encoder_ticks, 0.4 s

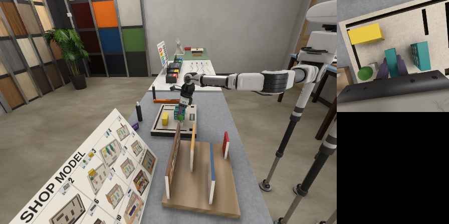R joints -47 95 98 80 94 68 -36, 898 77 71, 31 0 -95, 1 -100 1, 22. Torso joints 670. Base. Camera 811 899 549, 16 -86 -49, -99 -16 -5
1510,3126,3163,2964,3118,2821,1642,22,670,0,0,2048

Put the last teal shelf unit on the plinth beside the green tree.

1511,3120,3168,2963,3124,2816,1641,36,670,0,0,2048
